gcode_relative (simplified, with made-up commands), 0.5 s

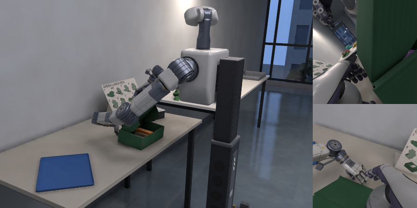R 436 -5 1025, -15 41 -90, 99 -1 -16, 96, tips 15 -14 123, 21 105 125, 4 106 125, -13 107 122, -28 104 103. L 532 35 822, -10 -43 -90, 21 87 -44, 58, tips 15 -10 124, 21 -83 125, 4 -83 126, -12 -83 122, -28 -86 109. Base. Camera -541 1512 1509, 48 -84 -26, -86 -50 3

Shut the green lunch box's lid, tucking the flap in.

T1 G91 G1 X-62.0 Y1.0 Z-83.3 A-0.2 B-4.3 C0.1 S96.0
